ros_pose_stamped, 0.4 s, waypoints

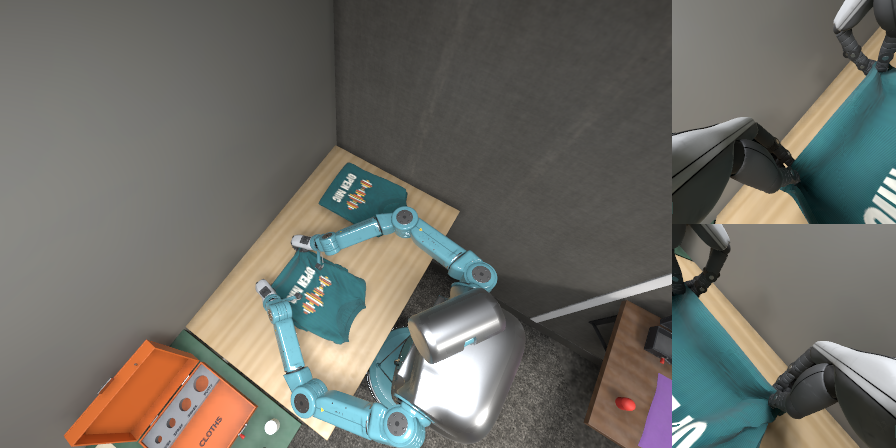R 707 -81 83, 21 3 -98, 96 17 21, 0, tips 17 37 125, 21 52 126, 6 51 125. L 708 131 83, 20 -5 -98, -95 22 -21, 1, tips 17 -36 125, 21 -53 126, 4 -52 126. Base. Camera 288 231 1385, 25 -34 -91, -83 -55 -2
right_pose: {position: {x: 0.7074, y: -0.0812, z: 0.0826}, orientation: {x: 0.641, y: 0.760, z: 0.080, w: 0.070}}
right_gripper: {position: 0.0000}
right_thumb: {thumb_x: 0.0167, thumb_y: 0.0366, thumb_z: 0.1246}
right_index: {index_x: 0.0211, index_y: 0.0516, index_z: 0.1259}
right_middle: {middle_x: 0.0056, middle_y: 0.0515, middle_z: 0.1251}
left_pose: {position: {x: 0.7082, y: 0.1311, z: 0.0831}, orientation: {x: -0.620, y: 0.778, z: -0.082, w: 0.064}}
left_gripper: {position: 0.0009}
left_thumb: {thumb_x: 0.0166, thumb_y: -0.0365, thumb_z: 0.1251}
left_index: {index_x: 0.0215, index_y: -0.0533, index_z: 0.1260}
left_middle: {middle_x: 0.0039, middle_y: -0.0516, middle_z: 0.1255}
base: {forward: 0.0000, left: 0.0000, turn_left: 0.000}

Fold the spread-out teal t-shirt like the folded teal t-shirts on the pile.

right_pose: {position: {x: 0.7320, y: -0.0815, z: 0.0593}, orientation: {x: 0.641, y: 0.760, z: 0.082, w: 0.067}}
right_thumb: {thumb_x: 0.0207, thumb_y: 0.0778, thumb_z: 0.1012}
right_index: {index_x: 0.0180, index_y: 0.0225, index_z: 0.1092}
right_middle: {middle_x: 0.0047, middle_y: 0.0376, middle_z: 0.1177}
left_pose: {position: {x: 0.7323, y: 0.1308, z: 0.0596}, orientation: {x: -0.620, y: 0.777, z: -0.083, w: 0.065}}
left_gripper: {position: 0.0000}
left_thumb: {thumb_x: 0.0210, thumb_y: -0.0791, thumb_z: 0.1009}
left_index: {index_x: 0.0181, index_y: -0.0244, index_z: 0.1098}
left_middle: {middle_x: 0.0051, middle_y: -0.0377, middle_z: 0.1173}
base: {forward: -0.0007, left: 0.0000, turn_left: 0.000}
